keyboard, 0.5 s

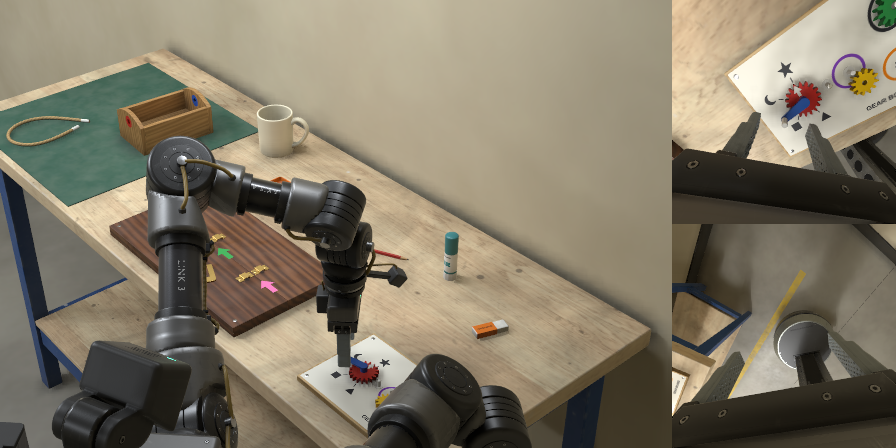R 150 1020 835, 0 100 0, -9 0 -100, 110. L -5 1150 1384, 0 100 0, -10 0 -100, 60. Camera 2054, -1 55 84, 100 2 0

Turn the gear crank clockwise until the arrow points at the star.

L> a32 r77 w3 z50
